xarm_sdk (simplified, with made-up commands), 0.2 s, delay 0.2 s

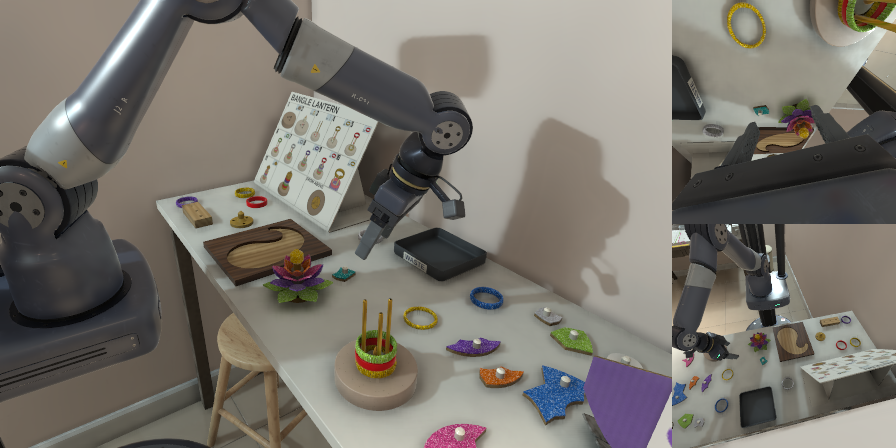R 507 -163 945, -22 35 -91, -86 -50 1, 76. Base. Camera 127 -690 1286, 45 78 -44, 86 -50 0
arm.set_servo_cartesian([507.4, -162.6, 944.6, 179.3, 24.4, -60.1])
arm.set_gripper_position(589)
base.move(0.0, 0.0, 0.0)

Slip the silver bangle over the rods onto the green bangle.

arm.set_servo_cartesian([561.3, -79.8, 915.1, 179.7, 24.4, -60.1])
base.move(-0.1, -0.1, 0.0)
